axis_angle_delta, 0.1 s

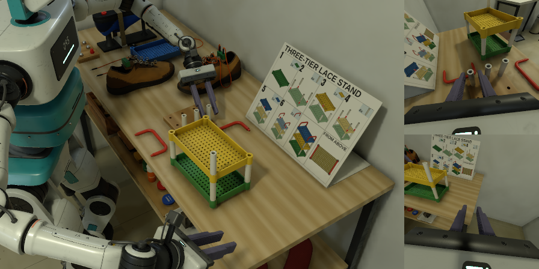R 587 -444 162, 61 60 -53, 70 -71 0, 30. L 530 170 64, 33 -74 -59, -91 -41 0, 38. Camera 577 -1042 979, -5 77 -64, 100 5 -1

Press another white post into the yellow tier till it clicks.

right position: 0.0 0.0 0.0
left position: 0.0 0.1 0.0; rotation: 0.58 -0.51 0.64 0.1; gripper: 0.0
